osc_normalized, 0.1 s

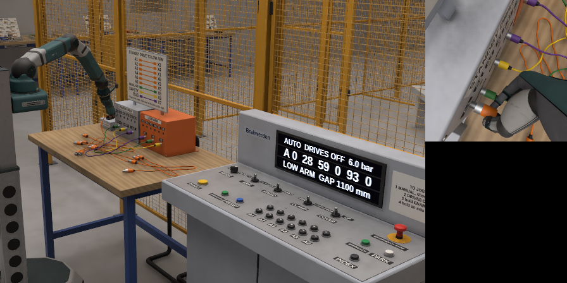R 669 297 981, 37 66 -65, -5 -68 -73, 7, tips 15 30 124, 16 60 125, 7 46 62. Base. Camera -905 -2778 1824, 58 76 -28, 80 -60 2

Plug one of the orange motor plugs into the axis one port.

[0.000, 0.000, 0.000, 0.000, 0.000, 0.000, 1.00, 0.000, 0.000, 0.000, 0.000, 0.000, 0.000, 0.000, 0.000, 0.000, 0.000, 0.000, 0.000]
